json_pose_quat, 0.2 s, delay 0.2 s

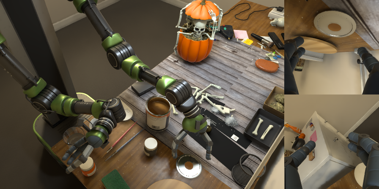R 609 -271 143, -8 -95 -29, -73 25 -63, 65, tips 0 -42 145, 12 41 147, -12 41 147. L 871 53 63, 40 -59 -70, 77 63 -9, 107, tips 0 63 145, 12 -62 147, -12 -62 147. Camera 979 -337 801, -45 50 -75, 75 66 0
{"right": {"position": [0.609, -0.271, 0.143], "rotation": [0.267, 0.302, -0.744, 0.533], "gripper": 0.065, "thumb": [0.000, -0.042, 0.145], "index": [0.012, 0.041, 0.147], "middle": [-0.012, 0.041, 0.147]}, "left": {"position": [0.871, 0.053, 0.063], "rotation": [0.327, 0.380, 0.842, -0.201], "gripper": 0.107, "thumb": [0.000, 0.063, 0.145], "index": [0.012, -0.062, 0.147], "middle": [-0.012, -0.062, 0.147]}}

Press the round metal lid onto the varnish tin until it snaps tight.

{"right": {"position": [0.609, -0.271, 0.142]}, "left": {"position": [0.878, 0.042, 0.026]}}
